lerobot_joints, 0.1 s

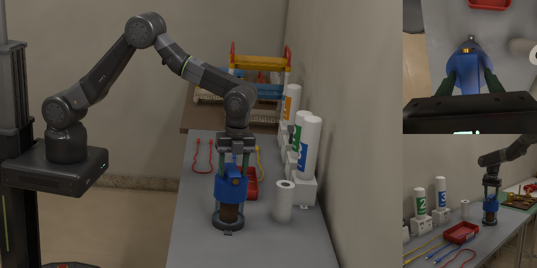R joints 8 51 55 0 74 60, 680 -156 1017, 0 0 -100, 93 37 0, 58. Torso joints 500. Camera 899 -1628 1743, -20 90 -38, 97 24 6
{"j1.pos": 8.2, "j2.pos": 50.9, "j3.pos": 55.3, "j4.pos": -0.1, "j5.pos": 73.8, "j6.pos": 60.4, "grip.pos": 52, "t1.pos": 500.0}

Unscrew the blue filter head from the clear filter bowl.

{"j1.pos": 8.3, "j2.pos": 51.1, "j3.pos": 55.5, "j4.pos": 0.0, "j5.pos": 73.1, "j6.pos": 60.9, "grip.pos": 52, "t1.pos": 500.1}
